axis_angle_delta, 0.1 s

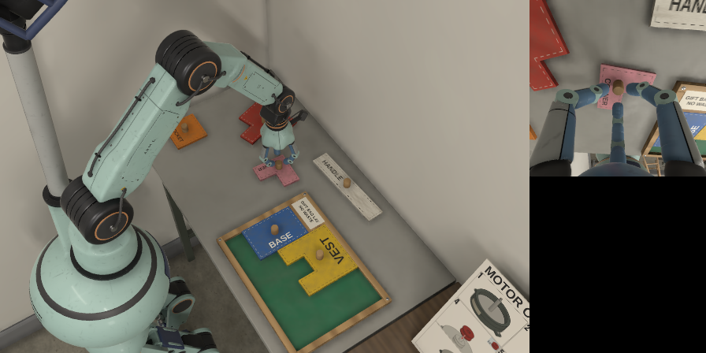R 469 114 53, 0 0 -100, -33 -94 0, 29, tips 0 -23 146, 20 11 147, -19 11 147. Base. Camera 15 -823 1425, 23 53 -81, 89 -46 -4

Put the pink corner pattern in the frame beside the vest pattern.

position: -0.1 0.1 -1.3; rotation: -0.38 -0.71 -0.59 0.4; gripper: 2.1; thumb: 0.0 0.4 0.0; index: -0.4 -0.2 0.0; middle: 0.5 -0.3 -0.1
base: 0.0 0.0 0.0
